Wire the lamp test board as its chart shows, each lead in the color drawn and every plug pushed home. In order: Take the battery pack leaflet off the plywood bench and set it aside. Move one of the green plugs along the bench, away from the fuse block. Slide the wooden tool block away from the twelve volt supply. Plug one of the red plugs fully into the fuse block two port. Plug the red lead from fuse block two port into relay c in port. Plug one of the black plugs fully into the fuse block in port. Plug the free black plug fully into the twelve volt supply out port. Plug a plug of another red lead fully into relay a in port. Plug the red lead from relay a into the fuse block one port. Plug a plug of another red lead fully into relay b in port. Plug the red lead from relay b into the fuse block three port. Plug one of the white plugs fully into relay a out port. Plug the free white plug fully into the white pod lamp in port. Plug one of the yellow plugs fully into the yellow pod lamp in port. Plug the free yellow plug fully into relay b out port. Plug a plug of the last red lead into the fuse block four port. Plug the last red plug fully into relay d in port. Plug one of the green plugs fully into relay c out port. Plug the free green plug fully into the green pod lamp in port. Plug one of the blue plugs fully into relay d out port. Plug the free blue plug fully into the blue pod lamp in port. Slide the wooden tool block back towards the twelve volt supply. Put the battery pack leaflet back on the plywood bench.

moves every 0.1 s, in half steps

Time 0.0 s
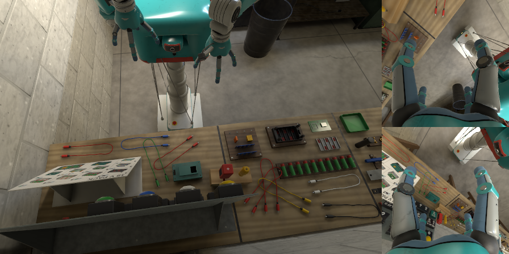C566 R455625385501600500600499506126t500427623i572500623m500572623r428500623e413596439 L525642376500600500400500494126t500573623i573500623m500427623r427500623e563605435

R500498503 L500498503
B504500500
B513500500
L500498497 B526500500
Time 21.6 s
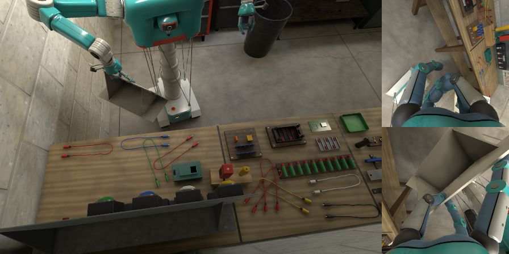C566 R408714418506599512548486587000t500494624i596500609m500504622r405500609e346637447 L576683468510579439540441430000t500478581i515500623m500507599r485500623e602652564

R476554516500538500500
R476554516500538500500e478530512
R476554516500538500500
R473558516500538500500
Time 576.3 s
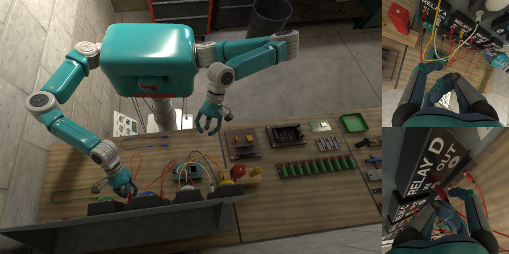C566 R442706267527578443504558581000t500522580i517500623m500492598r483500623e368659339 L516668319482580443476440424000t500478580i515500623m500508597r485500623e587632388

hold
hold
Ri486500496r513500496
Ri481500490r519500490
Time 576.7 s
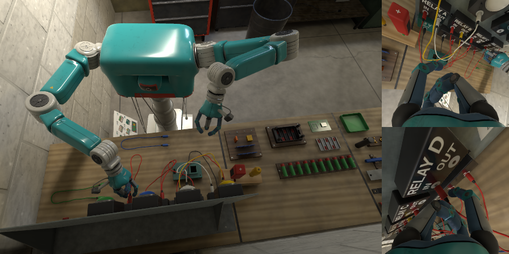C566 R442706267527578443504558581000t500522580i514500623m500493598r485500622e368659339 L516668319482580443476440424000t500478580i515500623m500507598r485500623e587632388

Ri482500489r518500489
Ri482500488r518500488
Ri483500488r517500488
hold
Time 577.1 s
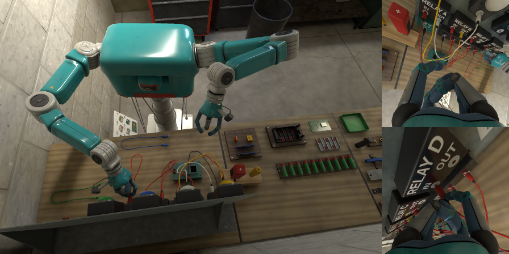C566 R442707267527578443504558581000t500522580i509500620m500493598r491500620e368660339 L516668319482580443476440424000t500478580i515500623m500508598r485500623e587632388

hold
hold
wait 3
R501496499
R504496496499502499500
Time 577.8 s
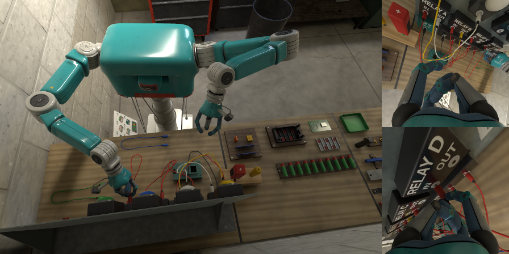C566 R442706267527578443504558581000t500522580i509500620m500493598r491500620e368660339 L516668319482580443476440424000t500478580i515500623m500507598r485500623e587632388

R503496491499502493500
R500496489501500484500
R497496486501500476500
R497498486501500473500
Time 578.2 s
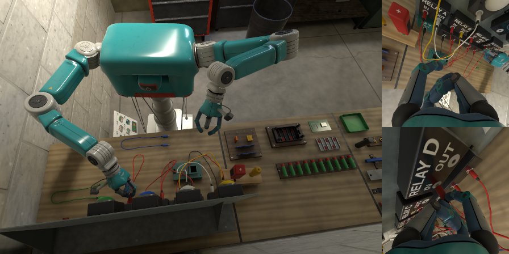C566 R442706267536575444512556582000t500522580i509500620m500492598r491500620e366662339 L516668319482580442476440424000t500478580i515500623m500508597r485500623e587632388

R497500486502500472500
R498500487501500473500
R498500487500500483500
hold
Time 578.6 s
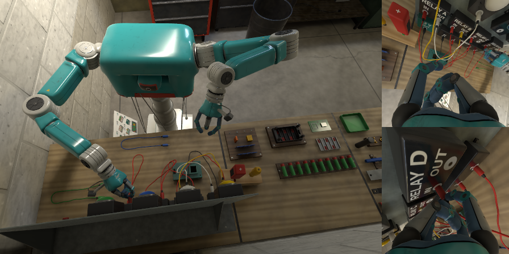C566 R442706266547569445520552583000t500522580i509500620m500493598r491500620e361666340 L516668319482580443476440424000t500478580i515500623m500507598r485500623e587632388

hold
hold
R503498491499500504500
R503498489499500513500
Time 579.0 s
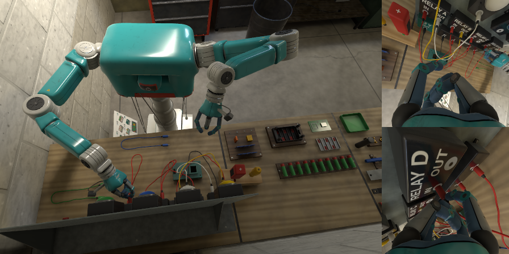C566 R442706266546570445519553583000t500522580i509500620m500493598r491500620e361666340 L516668319482580442476440424000t500478580i515500623m500508598r485500623e587632388

R503498486496500518500
R504498484496500521500
R505498483496500521500
R505498483496502521500
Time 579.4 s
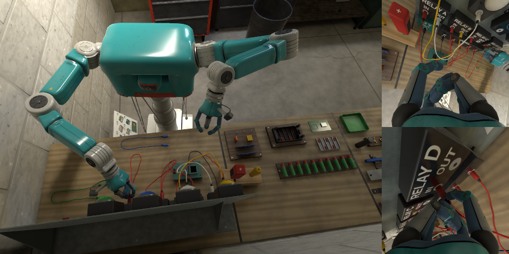C566 R442706266534575444510556582000t500522580i510500620m500493598r492500619e366663339 L516668319482580442476440424000t500478580i515500623m500507598r485500623e587632388

R504498482496502521500
R504498482496500516500
R501500482497500506500
R501500482499500496500
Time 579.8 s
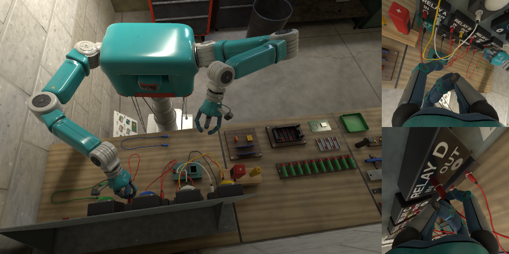C566 R442706266528578443506558582000t500522580i510500620m500493598r492500619e370661339 L516668320482580442476440424000t500478580i515500623m500507598r485500623e587632388

R501500490
R501498496
R503498497499500499500
hold
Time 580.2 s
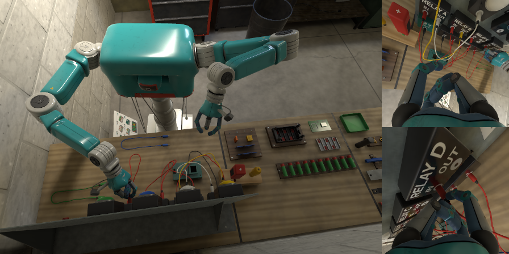C566 R442706266530577443507558581000t500522580i510500620m500492598r492500619e368661339 L516668319482580443476440424000t500478580i515500623m500508597r485500623e587632388

hold
hold
Ri494500495m500492496r504500497
Ri509500499m500490489r491500499
hold
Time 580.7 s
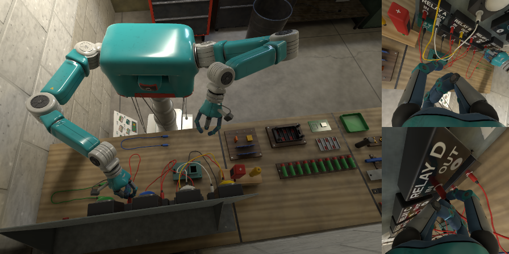C566 R442706265530576443507558581000t500522580i513500619m500493600r489500617e368661339 L516668319482580443476440424000t500478580i515500623m500507598r485500623e587632388

Ri509500499r491500499
Ri506500501r491500502
Ri500500503r498500504
R500498503i495500502r503500503
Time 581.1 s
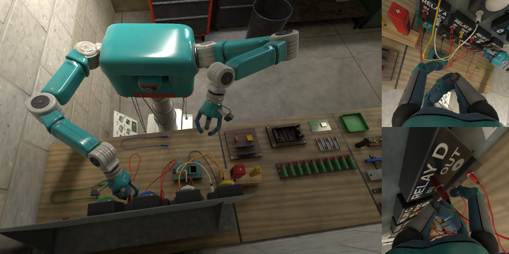C566 R443706265530576443507558581000t500522580i520500621m500493599r481500620e368661339 L516668319482580443476440424000t500478580i515500623m500508597r485500623e587632388

Ri494500502r505500502
Ri497500502r503500502
Ri499500502m500491489
hold
hold
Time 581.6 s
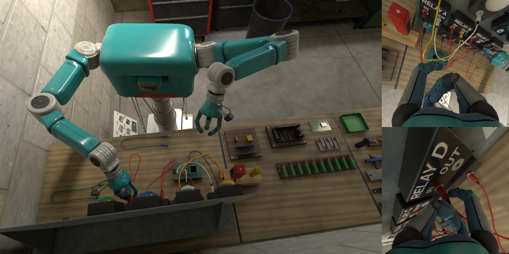C566 R443706265530576443507558581000t500522580i516500623m500493598r484500623e368661339 L516668319482580443476440424000t500478580i515500623m500507598r485500623e587632388

R493482518e485480507
R483468537500498500500
R467464548499488501500
R454476550499478504500
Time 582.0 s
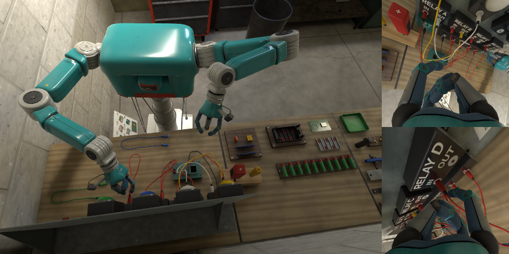C566 R439702271532576444504558581000t500522580i515500623m500493598r485500623e362657341 L516668319482580443476440424000t500478580i515500623m500508598r485500623e587632388

R445488545499470507500
R445500536499464507500
R444504532497462506500
R444508529497462506500
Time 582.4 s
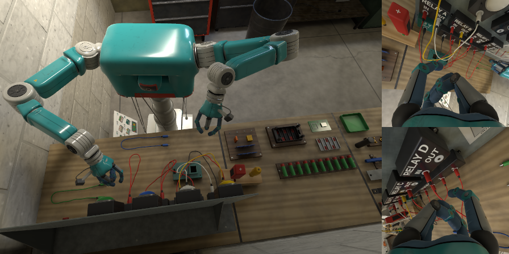C566 R429701279540577450484559579000t500522580i515500623m500492598r485500623e347657348 L516668319482580443476440424000t500478580i515500623m500508598r485500623e587632388

R447508523497462506500
R451512519497462506500
R453516513497460506500
R455520509494460506500
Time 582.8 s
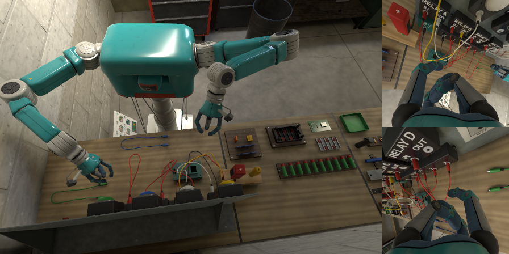C566 R417704284550578462458560568000t500522580i515500623m500493598r485500623e337661354 L516668319482580443476440424000t500478580i515500623m500507598r485500623e587632388

R456522505493462504500
R456522505493462504500
R458522503493462504500
R459522502494460506500
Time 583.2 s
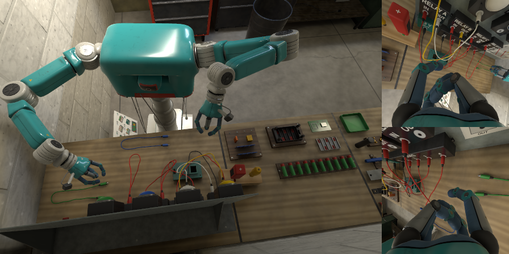C566 R407709285557578473439561551000t500522580i515500623m500492598r485500623e333668357 L516668319482580443476440424000t500478580i515500623m500508597r485500623e587632388

R459522502496460504500
R459524502494462503500
R458524503493462504500
R459524502493462504500
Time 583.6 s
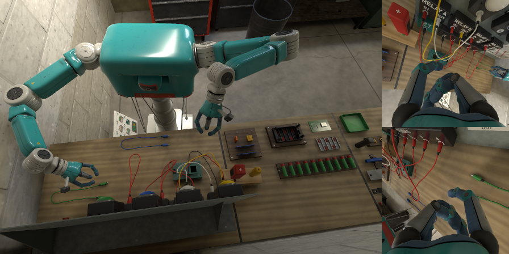C566 R398715285560579487426561529000t500522580i515500623m500493598r485500623e333673357 L516668319482580443476440424000t500478580i515500623m500507598r485500623e587632388

R458532498493462504500
R457542492493462501500
R456556488493462501500
R463568486493464501500
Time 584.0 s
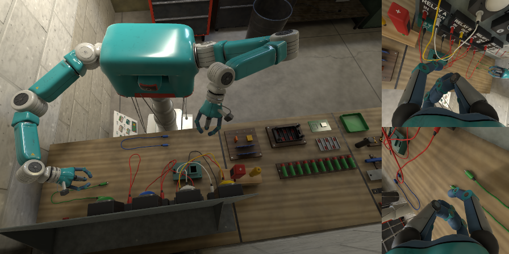C566 R389725284561579500421561504000t500522580i515500623m500493598r485500623e337679353 L516668319482580443476440424000t500478580i515500623m500508598r485500623e587632388

R484578493496476501500
R507578501497488500500
R516556504
R513532504499498501500
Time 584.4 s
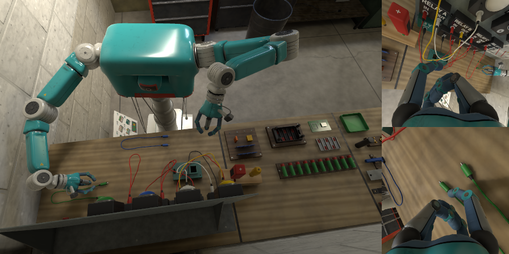C566 R389740283560579506421561493000t500522580i515500623m500492598r485500623e342688351 L516668319482580443476440424000t500478580i515500623m500507598r485500623e587632388

R506514503
R501506501
R501500501
R501498501
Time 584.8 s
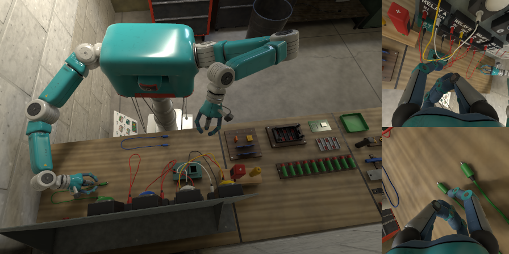C566 R389743283560580506420560493000t500522580i515500623m500493598r485500623e343689350 L516668319482580443476440424000t500478580i515500623m500507598r485500623e587632388

hold
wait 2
R501498501
R506502503
R509504503500498500500
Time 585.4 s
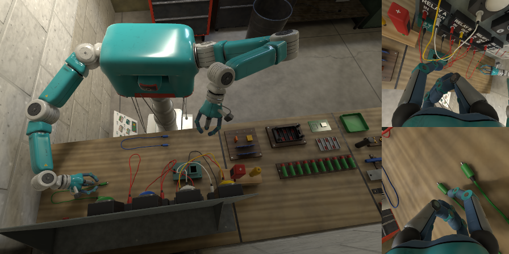C566 R390743283560580506420560493000t500522580i515500623m500492598r485500623e343689350 L516668319482580443476440424000t500478580i515500623m500507598r485500623e587632388

R510504501
R508504500
R507506501
R509506503500498500500
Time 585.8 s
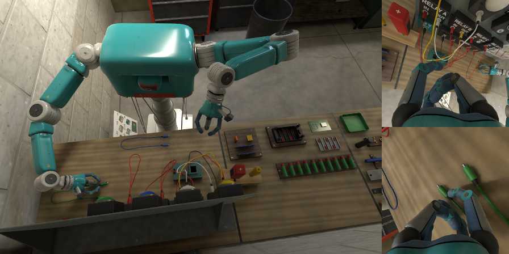C566 R392745283560580506420560492000t500522580i515500623m500493598r485500623e345690350 L516668319482580443476440424000t500478580i515500623m500507598r485500623e587632388

R509506503
R509504503499498499500
R506506503
R506506503500498500500
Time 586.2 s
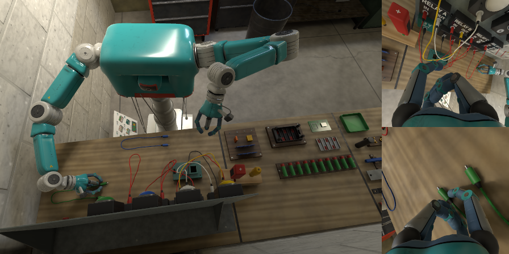C566 R394747283560580507421561491000t500522580i515500623m500492598r485500623e346691350 L516668319482580443476440424000t500478580i515500623m500508597r485500623e587632388

R504508501
R501508501
R499510501
R499496501
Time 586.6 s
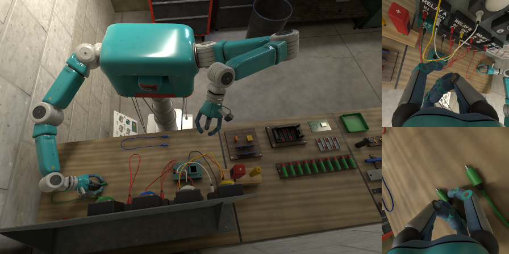C566 R394749283560580507421561490000t500522580i515500623m500493598r485500623e347692349 L516668319482580443476440424000t500478580i515500623m500507598r485500623e587632388

Ri500500501
Rr501500501
hold
hold
Ri500500499
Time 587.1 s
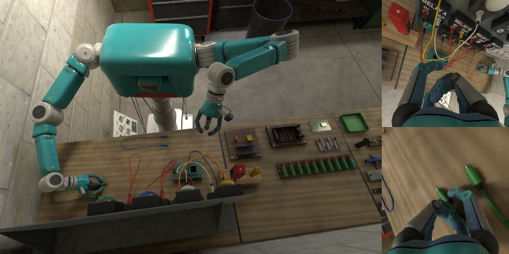C566 R394748283560580507421560490000t500522580i515500623m500492598r485500624e347692349 L516668319482580443476440424000t500478580i515500623m500508597r485500623e587632388

Ri501500499r502500499
Ri494500500r513500494
Ri485500494r506500500
Ri485500494r514500494
Ri482500490r517500490
